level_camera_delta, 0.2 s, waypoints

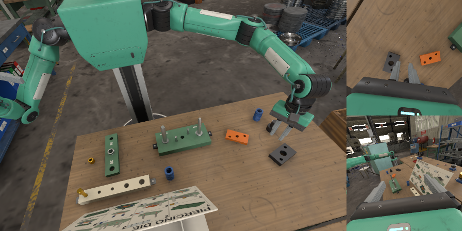R -493 278 367, 97 16 -17, -17 -2 -98, 110. L 345 560 383, -14 98 -11, -68 -1 74, 22. Base. Camera 697, -6 74 67, 100 8 0

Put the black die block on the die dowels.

R499500500500500500500 L541513486502515497500 B500500500
